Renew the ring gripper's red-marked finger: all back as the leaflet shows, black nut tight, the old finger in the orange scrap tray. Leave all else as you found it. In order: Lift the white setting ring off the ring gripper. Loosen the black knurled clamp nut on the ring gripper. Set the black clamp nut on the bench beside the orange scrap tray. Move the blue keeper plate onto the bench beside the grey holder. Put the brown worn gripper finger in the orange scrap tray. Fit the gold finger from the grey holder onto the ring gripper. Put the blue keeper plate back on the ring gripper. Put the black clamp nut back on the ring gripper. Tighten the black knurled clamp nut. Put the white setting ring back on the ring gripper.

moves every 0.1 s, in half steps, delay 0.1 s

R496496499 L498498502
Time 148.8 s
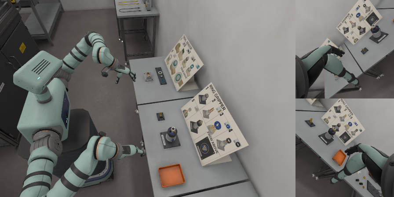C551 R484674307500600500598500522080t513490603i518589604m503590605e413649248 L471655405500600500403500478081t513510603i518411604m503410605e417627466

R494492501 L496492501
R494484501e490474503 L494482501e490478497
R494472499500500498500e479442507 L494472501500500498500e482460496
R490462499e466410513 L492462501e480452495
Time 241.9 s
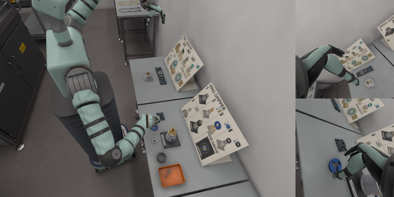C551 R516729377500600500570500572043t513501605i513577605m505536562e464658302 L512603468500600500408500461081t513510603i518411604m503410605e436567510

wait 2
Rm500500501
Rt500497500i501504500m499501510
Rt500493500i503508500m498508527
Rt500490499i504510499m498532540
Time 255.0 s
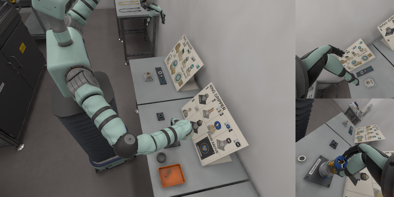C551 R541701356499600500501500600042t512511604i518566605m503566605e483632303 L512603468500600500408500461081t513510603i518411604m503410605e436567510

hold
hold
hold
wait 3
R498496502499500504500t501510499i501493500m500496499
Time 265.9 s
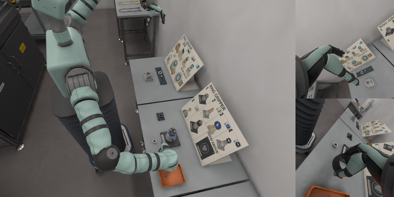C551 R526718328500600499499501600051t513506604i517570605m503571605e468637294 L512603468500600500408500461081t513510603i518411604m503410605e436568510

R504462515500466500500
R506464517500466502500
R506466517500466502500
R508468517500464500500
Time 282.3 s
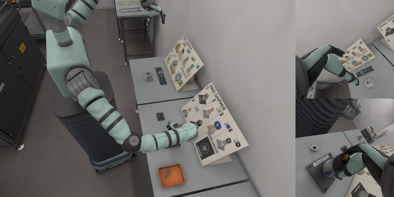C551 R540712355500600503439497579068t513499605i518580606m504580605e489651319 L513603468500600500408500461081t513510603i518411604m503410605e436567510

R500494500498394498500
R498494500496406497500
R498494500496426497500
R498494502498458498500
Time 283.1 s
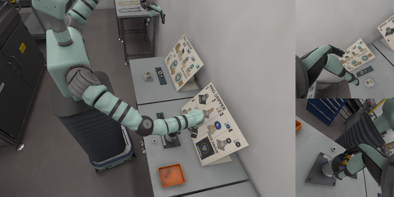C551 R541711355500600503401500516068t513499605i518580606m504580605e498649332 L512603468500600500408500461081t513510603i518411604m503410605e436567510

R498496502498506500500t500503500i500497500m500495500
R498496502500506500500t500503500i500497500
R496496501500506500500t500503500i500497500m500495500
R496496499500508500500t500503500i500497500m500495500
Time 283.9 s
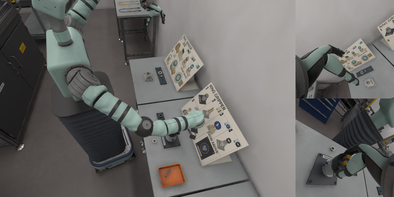C551 R541711355500600502403499526055t513505605i518573606m504572606e497649331 L512603468500600500408500461081t513510603i518411604m503410605e436567510

R498496502500512500500i500496500
R496498499500530500500e496496485
R496498499500556502500t500501500i499500500m500499500
R496496501500582502500t500508500i499496500m500497500
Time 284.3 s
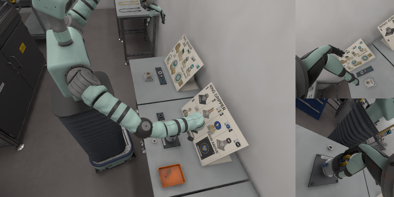C551 R540711355500600502413499549056t513503605i518571606m504573606e496649327 L512603468500600500408500461081t513510603i518411604m503410605e436567510

R496496501500600500500t500514499i499493499m500495499
R496496501502606500500t501515499i500491499m500494499
R496496501502608502500t501514499i500490499m500493499
R498496502502610502500t501514499i500489499m500492499
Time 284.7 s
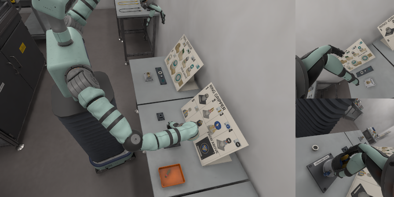C551 R540711356500600501473499596051t512507605i518571605m504572605e483650311 L512603468500600500408500461081t513510603i518411604m503410605e436567510

R498496502502610500500i499489499
R498496500500610500500
R498498500500608500500
R498498500502598500500
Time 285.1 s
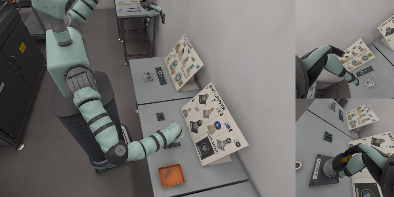C551 R540712356499600500554500584051t514508605i518571605m504572605e472643299 L512603469500600500408500461081t513510603i518411604m503410605e436567510

R495496503504588501500e469518488
R495498503502590500500e455576506
R498498500500602500500
R498496498500610500500
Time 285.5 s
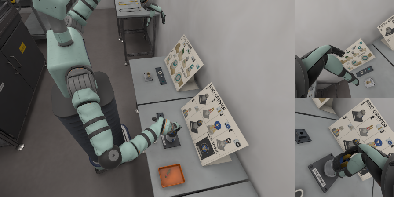C551 R541712357499600503596501528051t513508605i518571605m504572605e465654300 L513603468500600500408500461081t513510603i518411604m503410605e436567510

R498496498498610500500
R498496500498610502500
R498496500498610502500
R498496498498610502500
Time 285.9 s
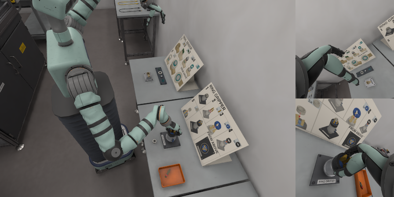C551 R541712356500600504585502447051t514507605i518571605m504572605e465673317 L513603468500600500408500461081t513510603i518411604m503410605e436567510

R498494498498610502500
R498494500497600504500
R496494501497582504500t498516498m500495499e513534657
R494496501496554501500
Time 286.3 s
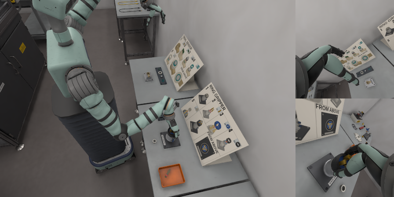C551 R542712356501600504527503404051t513506605i518569605m504570605e468686350 L513603468500600500408500461081t513510603i518411604m503410605e436567510

R494496503498522502500e504502555
hold
R494494501498502500500
hold
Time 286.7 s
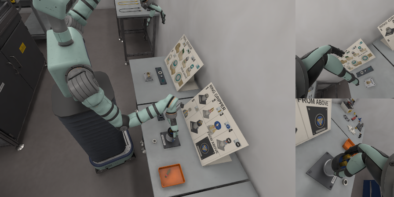C551 R542712356500600502517502401051t513507604i518570605m504571605e468687357 L513603468500600500408500461081t513510603i518411604m503410605e436567510

hold
R494496501500496500500t500507500i500495500m500497500
R494496501500494500500t500499500i500499500m500499500
R494494501500492500500i500501500m500501500e498502502
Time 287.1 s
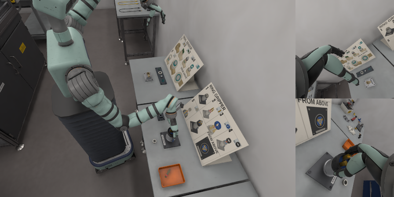C551 R542712356501600502519502402052t514506605i518571605m504572605e468687356 L513603468500600500408500461081t513510603i518411604m503410605e436567510

R496494501500488500500t499498500i500502500m500502500e494502497
R498496502500464500500t499498500i500502500m500503500
R498496502500436498500t499497500i500503500m500503500
R498496502500414498500t499494500i500507500m500506500
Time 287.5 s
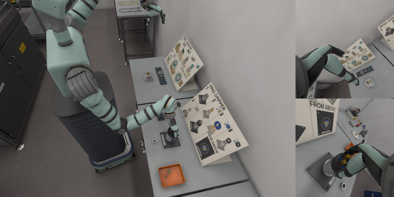C551 R542711356501600502553501415059t513503605i518574605m504575605e465687346 L512603469500600500408500461081t513510603i518411604m503410605e436567510

R496498499500398498500e485450343
R494500499502392500500t500497500m500504500
R492498501502390500500
R494496501502390498500
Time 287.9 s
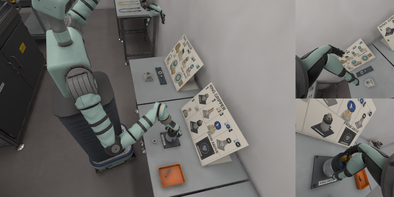C551 R541712356500600501596500470068t513499604i518579605m504579605e462673314 L512603468500600500408500461081t513510603i518411604m503410605e436567510

R494496501502390498500i499500500
R494494503504390499500
R496494501504390499500
R499496496502394498500
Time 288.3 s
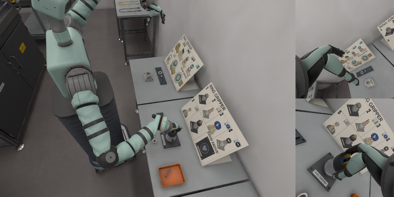C551 R540712357499600501585500552068t513499605i517579605m504579605e465652299 L512603468500600500408500461081t513510603i518411604m503410605e436567510

R501494492502398498500e536466503
R501492496502396498500e533512527
R498492500503392496500
R498494502502390498500
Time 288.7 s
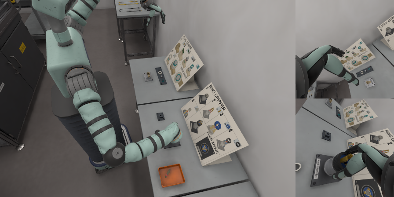C551 R540712355500600501522499597068t513499605i517579605m504579605e473651303 L512603468500600500408500461081t513510603i518411604m503410605e436567510

R498494502502390498500
R498494502500390498500
R500496502498390500500
R500496502498392500500
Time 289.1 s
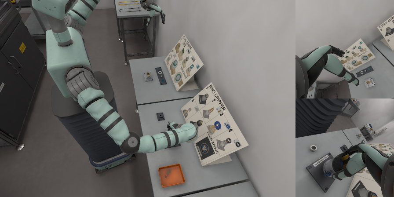C551 R540712355500600503443498582068t513499605i517579605m504579605e488652318 L512603468500600500408500461081t513510603i518411604m503410605e436567510

R498494502498392498500
R498494500498404498500
R500494500498420498500
R498494502498450500500
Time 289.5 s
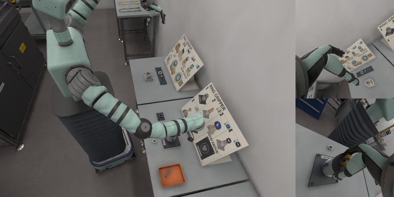C551 R541712355500600503403499524068t513499605i517579605m504579605e497650331 L512603468500600500408500461081t513510603i518411604m503410605e436567510

hold
R498496502
hold
Rt500502500i500497500m500498500
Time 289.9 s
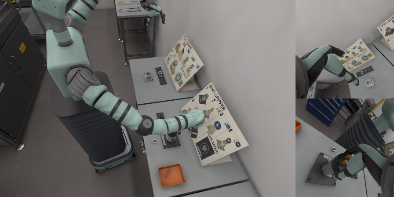C551 R541712355500600503401499516068t513499605i517579605m504579605e498650332 L512603468500600500408500461081t513510603i518411604m503410605e436567510

R496496501498502498500t500505500i500495500m500495500
R496496501500506498500i500495500
R498496502500506500500t499505500i500495500m500495500
R498496500500506500500t499505500i500495500m500495500
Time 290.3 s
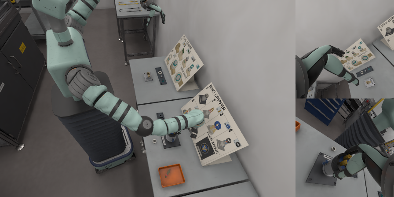C551 R541712355500600502402500519058t513503605i517574605m504575605e498650332 L512603468500600500408500461081t513510603i518411604m503410605e436567510

R496496501500506500500t500505500i500495500m500495500
R496496501500508500500t500505500i500495500m500498500
R498496502500508500500t500503500i500498500
R498496502500506500500t501509500i500495500m500498500
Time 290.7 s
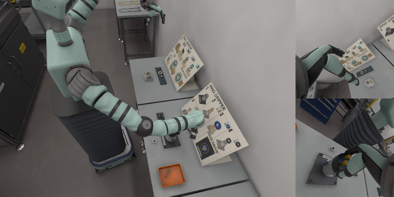C551 R541712355500600502403500525053t512506604i517571605m504573605e497650331 L512603468500600500408500461081t513510603i518411604m503410605e436567510

R496496501500506500500t501514499i500491499m500495499
R496496501500510500500t501516499i500490499
R496496501500530500500i500489499m500494499
R496496501500554500500t501516498m500494499
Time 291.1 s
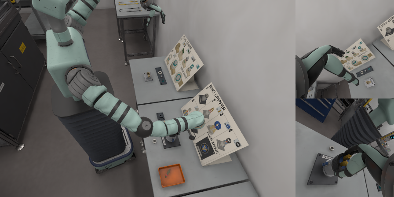C551 R541712355500600502407499537051t512507604i518570605m504572605e496650329 L513603468500600500408500461081t513510603i518411604m503410605e436567510

R496496501500578502500e472500454
R496496501502598502500
R496496501502606502500
R496496501502608502500
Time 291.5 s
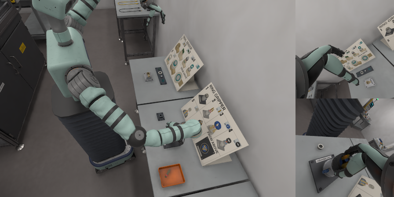C551 R540712355500600501452499588051t512507604i518570605m504572605e487651316 L512603468500600500408500461081t513510603i518411604m503410605e436567510

R498496502502610502500
R498496502502608500500
R498498500500608500500t502516499
R498498500500608502500
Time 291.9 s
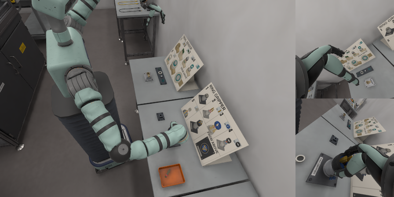C551 R540712356499600501533499594051t513508604i519571605m504572605e473648302 L512603468500600500408500461081t513510603i518411604m503410605e436567510

R498498500502600500500
R495498503502588500500e474504486
R495498503502590502500e463554503
R498498500500600500500
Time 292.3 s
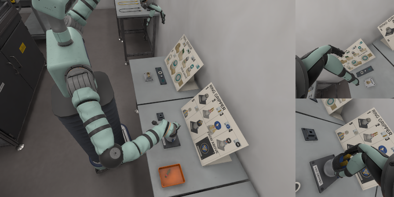C551 R541712357498600503592501539051t512508604i518571605m504573605e466649298 L513603468500600500408500461081t513510603i518411604m503410605e436567510

R500496500498608500500
R500496500498610500500
R500496500498610500500
R500496498498610502500
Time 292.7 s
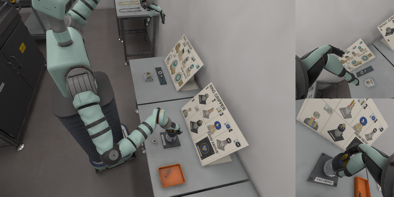C551 R541712356500600504595501468051t514508605i519571605m504572605e464668310 L512603468500600500408500461081t513510603i518411604m503410605e436567510

R500496498497610504500
R500496498497610504500
R498496500495600503500
R496494499495582503500e511536655
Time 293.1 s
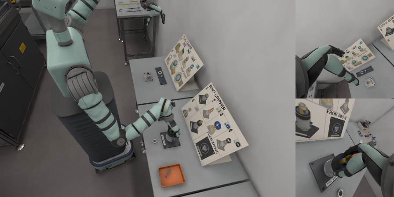C551 R542712356501600504542503409051t514506605i518569605m504571605e467684341 L512603468500600500408500461081t513510603i518411604m503410605e436567510

R496496501497556504500
R494496501498526502500
R494496501e501502522
hold
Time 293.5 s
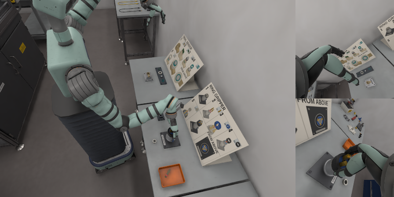C551 R542712356501600503517503402051t514507605i518570605m504571605e468687356 L513603468500600500408500461081t513510603i518411604m503410605e436567510

R496496501498500502500
hold
hold
R496496501500496500500t499509500i499495500m500497500
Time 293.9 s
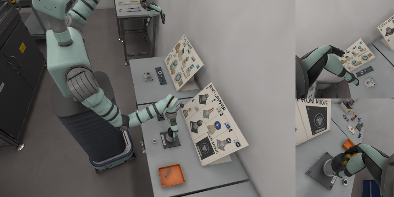C551 R542712356500600502517502402051t514507605i518570605m504571605e468687356 L512603468500600500408500461081t513510603i518411604m503410605e436567510

R496496501500494500500t500501500i500499500m500499500
R496496501500494500500t500499500i500501500m500501500e496502501
R496496501500490500500t500498500i500501500m500502500e494502499
R496496501500474500500t499498500i500502500m500502500
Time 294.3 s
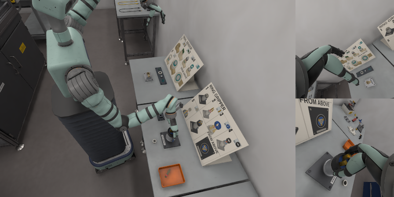C551 R541712356500600502522502403054t515505605i518572605m504572605e467687356 L512603468500600500408500461081t513510603i518411604m503410605e436567510

R498496502500452498500t499497500i500502500m500503500
R498496500500426498500t499494500i500508500m500506500
R498496500500406498500t499495500m500506500e484462350
R496498501502398498500
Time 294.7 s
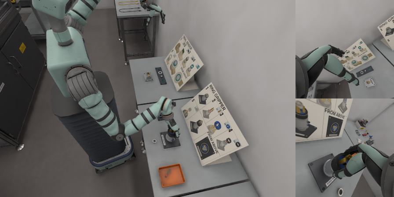C551 R542711356501600501569500427066t514500605i518579605m504578605e463683333 L512603469500600500408500461081t513510603i518411604m503410605e436567510

R494498501502394500500i500501500
R494496501502394498500
R494496501502394498500
R496496501502394498500
